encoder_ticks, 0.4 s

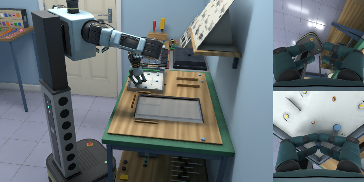R joints 77 54 -110 123 -123 68 -12, 375 -178 35, 14 0 -99, 0 -100 0, 0, tips 19 -6 108, 19 7 108, -19 11 108, -19 -12 108. L joints 81 77 -98 125 -102 78 19, 372 290 113, 0 0 -100, 86 -51 0, 15, tips 19 16 109, 19 -15 109, -19 -15 109, -19 16 109. Torso joints 735. Base. Camera -547 -1335 777, 54 69 -47, 79 -61 2
2920,2666,799,3451,647,2818,1912,0,19,-6,108,19,7,108,-19,11,108,-19,-12,108,2966,2924,937,3473,891,2931,2262,15,19,16,109,19,-15,109,-19,-15,109,-19,16,109,735,0,0,2048

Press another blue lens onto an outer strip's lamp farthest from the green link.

2909,2662,794,3442,635,2808,1914,1,19,-6,107,19,6,107,-19,9,107,-19,-10,107,2966,2924,937,3473,891,2931,2262,15,19,16,109,19,-15,109,-19,-16,109,-19,16,109,735,0,0,2048
